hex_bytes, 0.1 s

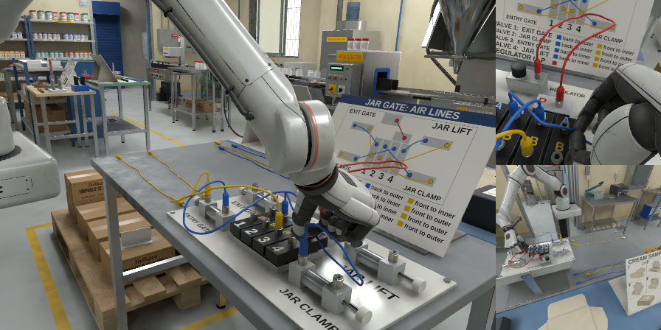R 129 330 646, -17 91 38, 90 -1 44, 0, tips 25 56 155, 27 73 157, 9 62 100, -14 57 89, -30 56 80. Base. Camera 390, 1 29 96, 100 -2 0

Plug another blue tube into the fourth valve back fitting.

7DE7BB80E800800800FEE8008008008008008008018017F38018057F0800800800800800800
